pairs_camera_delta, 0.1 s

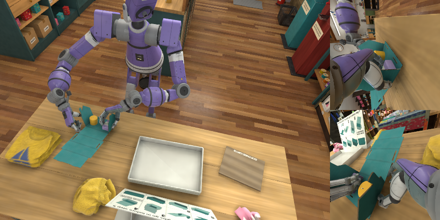R -452 83 1197, 70 40 60, -4 85 -53, 41, tips 14 9 117, 14 86 118, 6 43 74, -10 40 66. L -324 88 1197, -31 95 -6, 94 30 -15, 41, tips 15 -19 124, 20 -75 125, 4 -75 125, -12 -70 122. Base. Camera 1042, 8 -63 -77

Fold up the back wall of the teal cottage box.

R: position x=+1 y=+0 z=+0 rotation rx=-0.2 ry=+0.0 rz=-0.4 grip=+1 thumb thumb_x=+1 thumb_y=+0 thumb_z=-1 index index_x=+1 index_y=-1 index_z=+0 middle middle_x=+0 middle_y=+1 middle_z=+1 ring ring_x=+0 ring_y=+0 ring_z=+0 | L: position x=-3 y=+8 z=+5 rotation rx=+7.1 ry=+2.3 rz=-1.2 grip=-15 thumb thumb_x=+0 thumb_y=-28 thumb_z=-8 index index_x=+0 index_y=+19 index_z=-5 middle middle_x=+1 middle_y=+10 middle_z=-3 ring ring_x=+0 ring_y=+0 ring_z=+0 | base forward=+0 left=+0 turn_left=+0.0
